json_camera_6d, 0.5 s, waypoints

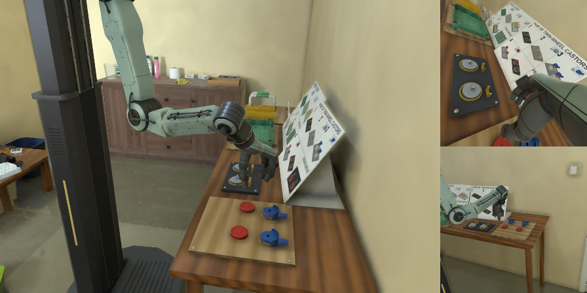R 114 104 1009, -1 92 39, 83 -20 52, 60, tips 20 16 149, 31 95 150, 8 96 150, -14 48 80. Base. Camera 1363, 1 -93 -38
{"arm": {"position": [0.114, 0.104, 1.009], "rotation": [-0.558, -0.327, 0.763, 0.830, -0.204, 0.519], "gripper": 0.060, "thumb": [0.020, 0.016, 0.149], "index": [0.031, 0.095, 0.150], "middle": [0.008, 0.096, 0.150], "ring": [-0.014, 0.048, 0.080]}, "base": [0.000, 0.000, 0.000]}

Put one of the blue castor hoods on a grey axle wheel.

{"arm": {"position": [0.151, 0.144, 0.936], "rotation": [-0.557, -0.321, 0.766, 0.831, -0.200, 0.520], "gripper": 0.061, "thumb": [0.020, 0.016, 0.149], "index": [0.031, 0.095, 0.150], "middle": [0.008, 0.096, 0.150], "ring": [-0.014, 0.048, 0.080]}, "base": [0.000, 0.000, 0.000]}
